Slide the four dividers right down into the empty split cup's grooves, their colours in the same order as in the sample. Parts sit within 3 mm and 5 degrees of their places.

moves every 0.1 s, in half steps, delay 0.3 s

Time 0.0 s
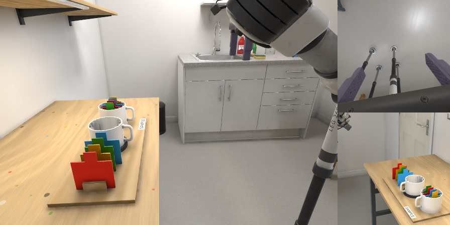C522 R556524421500600500495500600110e537492337

hold
B504498500
B515495500
B529490500
B542485499
B552481499
B556479500
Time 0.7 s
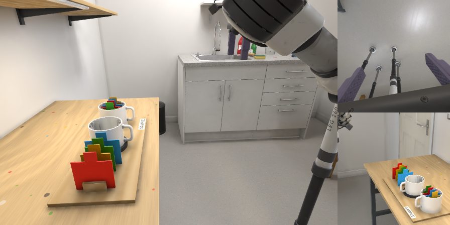C522 R553524422500600500496500600110e534492338

B555480500
B550482500
B541485499
B528489500
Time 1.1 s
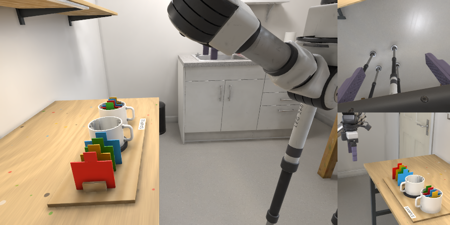C522 R531524429500600500496500600110e514492344

B513495500
hold
hold
hold
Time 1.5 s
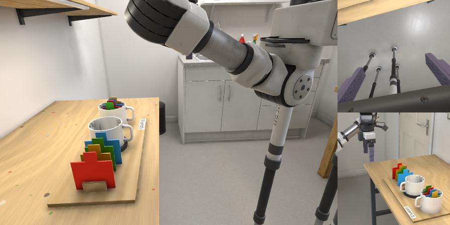C522 R514525434500600500496500600110e496492350

hold
hold
hold
R483510488500500498460
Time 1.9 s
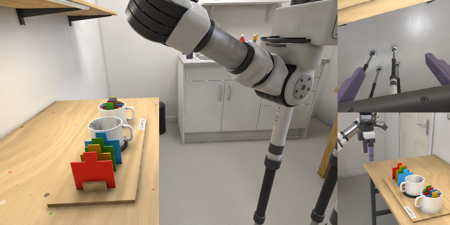C522 R515524434500600500496500600110e495492350

R461520471500500498460
R439530453500500496460
R425538445500500496500e512538433
R418542439499500494460e525524427
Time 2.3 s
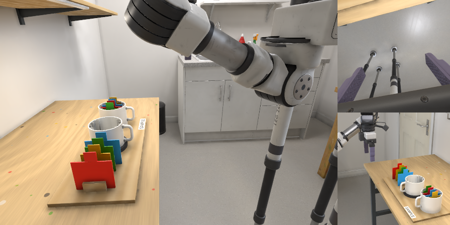C522 R513526432501600500496500600110e495493349

R418540439499500494460e534510431
R418540439502500496460e532512439
R418542439500500496460e525518449
R416542440500500496460e526508457
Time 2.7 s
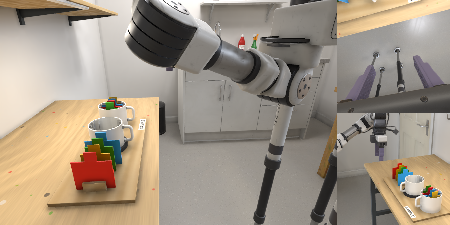C522 R497533421505600500496500600070e497501336

R416540440500500496462e521510466
R418540437500498496500e512524473
R418542439500498496500e510516479
R418544439500500496500e511502487
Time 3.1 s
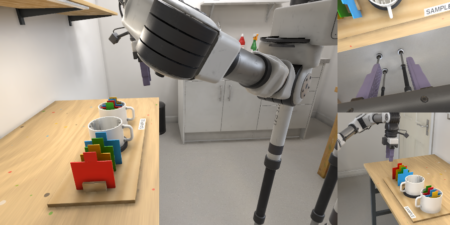C522 R480542408509600501496500600039e503503326

R420544439500500496500e505506491
R422550443
R427556449500500498500
R444550459
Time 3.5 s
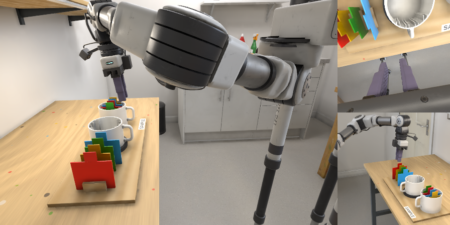C522 R463552395512599500496500600022e505506321

R461538471
R481520488
hold
hold
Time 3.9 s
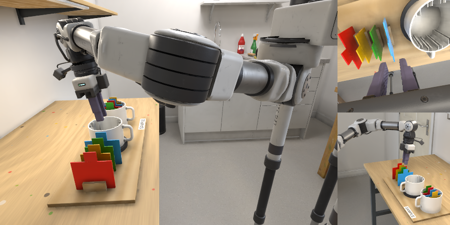C522 R449562385515599501496500600022e504512320

hold
hold
hold
R502518500
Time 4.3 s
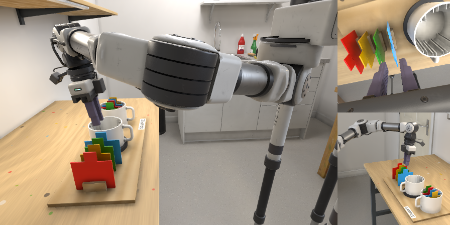C522 R448564384514599500496500600022e503514320

R502536500
R502550500
R502552500
R502548500
R502538498
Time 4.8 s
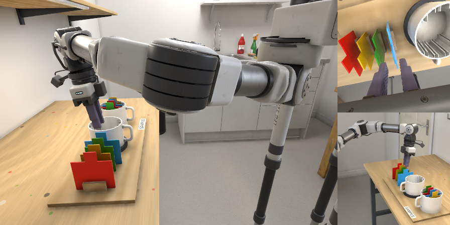C522 R448569384514599500496500600022e503517319

R500522500
hold
hold
R500500500500500500478
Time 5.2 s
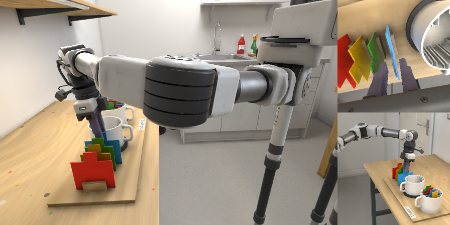C522 R449578384514599500496500600022e503521319

hold
hold
hold
hold
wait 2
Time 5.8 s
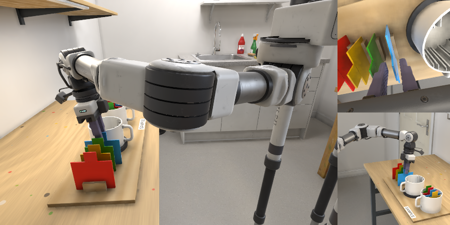C522 R448578384514599500496500600022e503521319

hold
R500478500
R500452502
R500422502
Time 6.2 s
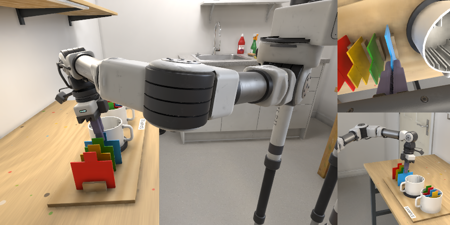C522 R448578384514599500496500600002e503521319

R500406504
R499400514
R497410532
R494436561500500504500
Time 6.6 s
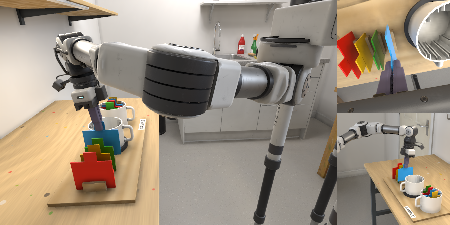C522 R448567384514599500496500600002e503516319

R488464587501500506500
R485486602501500506500
R485500600501500506500
R490504581501500506500
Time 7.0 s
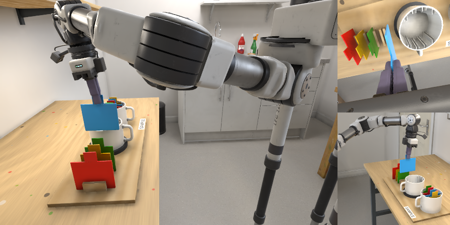C522 R447550393512599501496500600002e501507326

R493502557
R497502530500500502500
hold
R500500500
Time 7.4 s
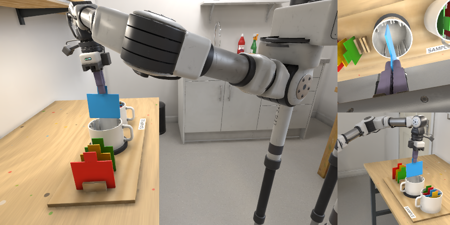C522 R445550412509600500496500600002e493506339

hold
hold
hold
R498510496
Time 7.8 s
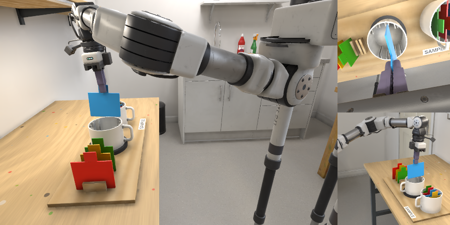C522 R444550414508600500496500600002e492506342

R497520492
R497522492
R500518498
R502512502
R504510502
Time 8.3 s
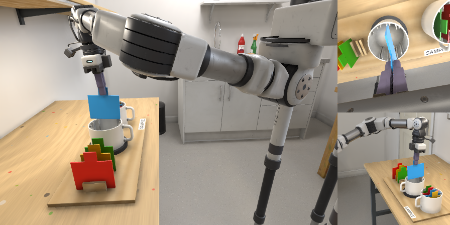C522 R444553413508600500496500600002e492507341

R502512500
R500516500
hold
R500504500
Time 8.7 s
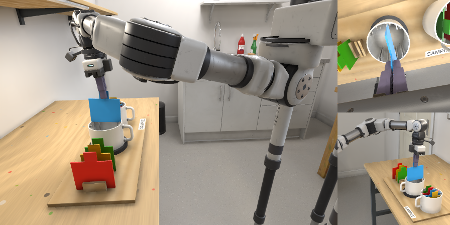C522 R445555413508600500496500600002e492508341

hold
hold
R494522501499500494500
R490546501499500488500
R490562501
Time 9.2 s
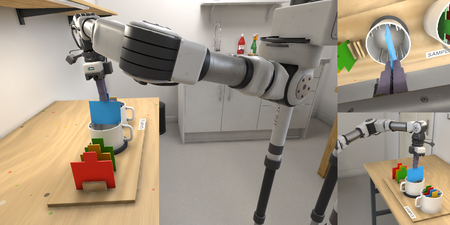C522 R445557413508600500496500600002e492509340

R496562498
R500558498500498500500
R500552498
R500542498
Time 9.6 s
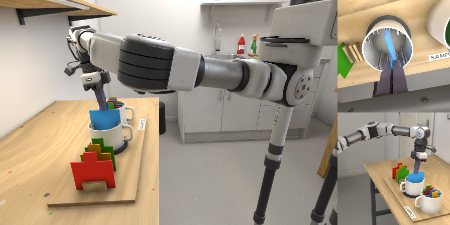C522 R443568414513599500496501600002e490515342

R500528498
R500514500
hold
hold
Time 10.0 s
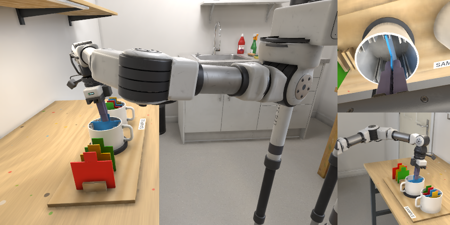C522 R443577414514599500495501600002e489520341

R500500500
hold
hold
hold
R500500500500500500510
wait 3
R500494500
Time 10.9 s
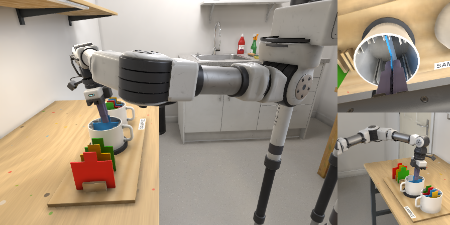C522 R443577414514599500495501600002e489520341

R500474500
R502452496
R503438492
R504442474500500500510
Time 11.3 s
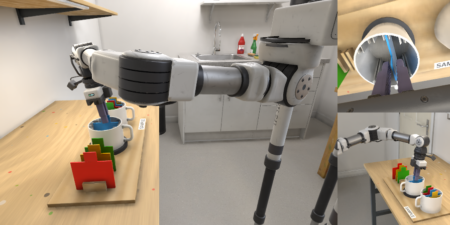C522 R443575414514599500495501600012e489519341

R509464441
R514490412
R515504400
R515510398
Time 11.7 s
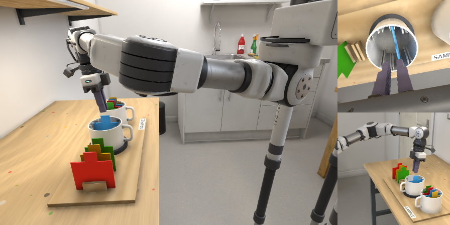C522 R444565410514599500495501600012e491514340

R515510400
R514510408
R511506429
R508504453
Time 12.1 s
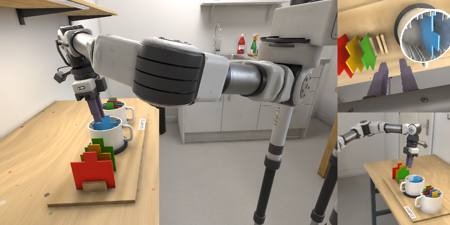C522 R447566386514599500495500600022e502515321

R504502480
hold
hold
R498514500
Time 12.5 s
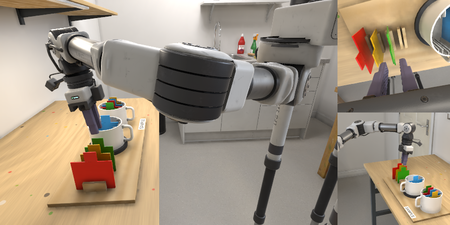C522 R449567375514599500495500600022e508516315

R498530500
R500540500
R500542500
R500538500
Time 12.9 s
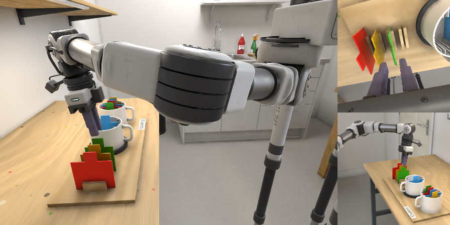C522 R449569375514599500495500600022e507516315

R500532500
R500518500
hold
R500500500
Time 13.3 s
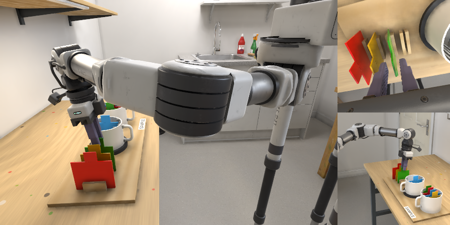C522 R449577376514599500495500600022e507521314

R500500500502502500478
hold
R500500500500500500500
hold
hold
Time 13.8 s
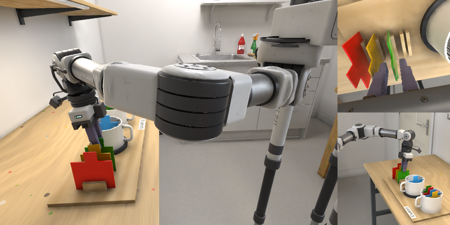C522 R449578376514599501496500600022e507522314

hold
hold
hold
R500478502
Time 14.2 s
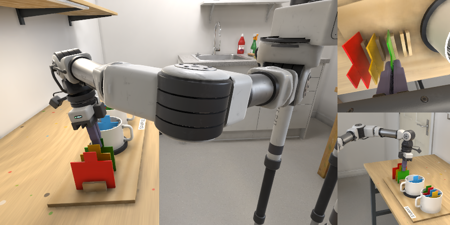C522 R449578375514599500496500600002e507522314

R500456502
R500430504
R499416510502500502500
R496408520500500504500
R495408533499498508500
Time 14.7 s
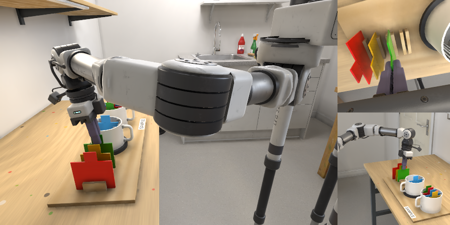C522 R449574375514599500496501600002e507520314

R493416549499498510500
R490430565501500510500
R487458580501500506500
R488482587
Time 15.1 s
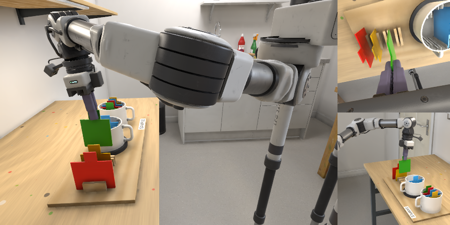C522 R448553381510600500495500600002e506508319

R491498573
R495500553
R496500526
hold
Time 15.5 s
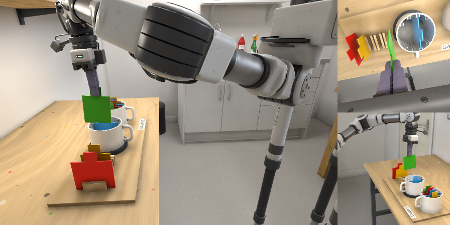C522 R445546397506600500495500600002e499504331

hold
hold
R502516498
R502532498
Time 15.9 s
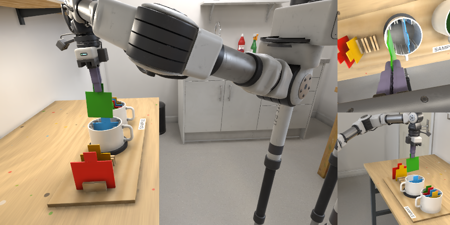C522 R445546402506600500495500600002e497504333

R500536498e501510492
R500530500
R500522500
R500518500
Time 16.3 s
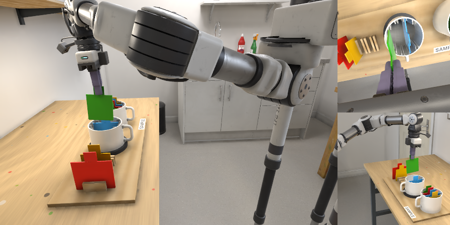C522 R445549402506600500495500600002e497506332

R502512498
R504510500
R504512500
R500514500
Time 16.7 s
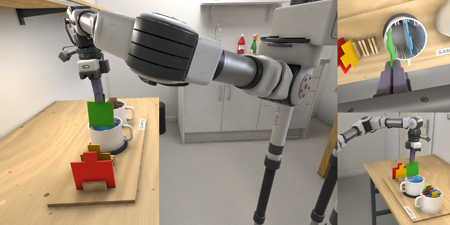C522 R445554402506600500495500600002e497508331

R500510500
R500504500
hold
hold
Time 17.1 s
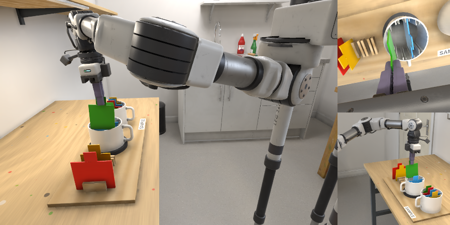C522 R446557402506600501495500600002e497509331

R492522499499500490500
R486544499499500484500
R488560501499500486500
R494562499
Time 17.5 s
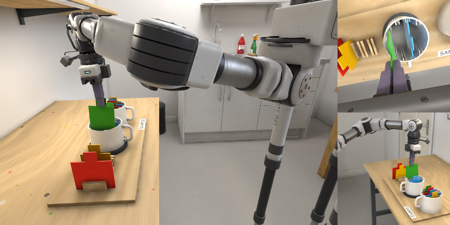C522 R445557402506600501495500600002e497509331

R500560498
R500552498
R500540498
R500528500
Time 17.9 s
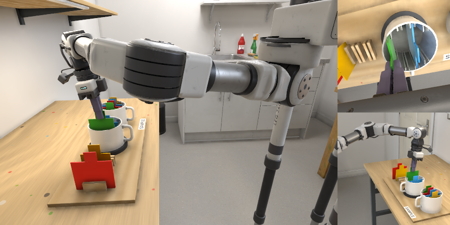C522 R444570402514599500495501600002e494515333

R500514500
hold
R500502498
hold
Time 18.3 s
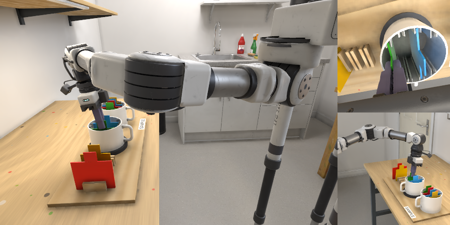C522 R444578402514599500495501600002e494520332

R500502500498500500510
hold
hold
R500502498
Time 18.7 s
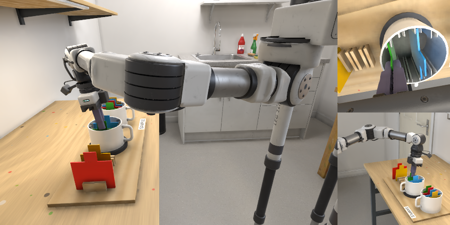C522 R444578402514599500495501600002e493520332

hold
hold
R500496500
R500480500
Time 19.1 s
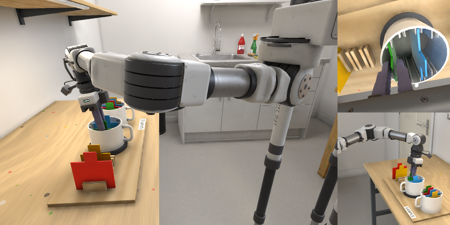C522 R444578401514599499495501600012e493520332

R500460500
R502442498
R503436488500500500510
R506454457
